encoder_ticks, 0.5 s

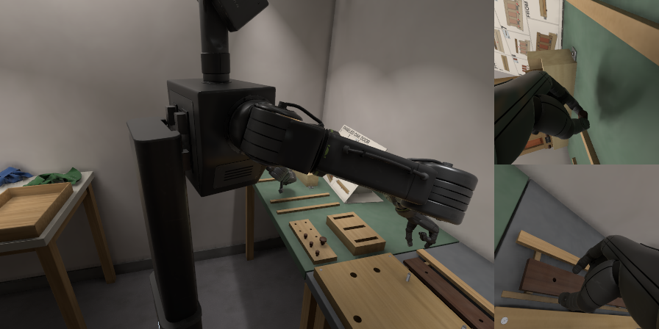R joints 70 40 -100 85 37 -77 99, 570 -278 113, -9 -12 -99, 77 -63 1, 19, tips 13 17 105, 13 61 105, 5 37 62, -9 34 55, -18 33 50. L joints 46 45 -90 82 -5 -64 55, 542 355 36, 13 71 -69, -98 18 0, 1, tips 13 -31 105, 13 -51 105, 6 -38 53, -8 -35 48, -18 -35 43. Torso joints 925. Base. Camera -176 -585 640, 43 81 -39, 88 -47 0
2846,2507,908,3016,2467,1172,3169,19,13,17,105,13,61,105,5,37,62,-9,34,55,-18,33,50,2573,2562,1027,2981,1987,1315,2673,1,13,-31,105,13,-51,105,6,-38,53,-8,-35,48,-18,-35,43,925,0,0,2048

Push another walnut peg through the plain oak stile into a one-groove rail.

2846,2507,908,3016,2467,1172,3169,19,13,17,105,13,62,105,5,37,62,-9,34,55,-18,33,50,2627,2684,1009,3105,1951,1451,2562,0,14,-44,100,15,-38,101,6,-38,53,-8,-36,46,-18,-35,43,925,0,0,2048
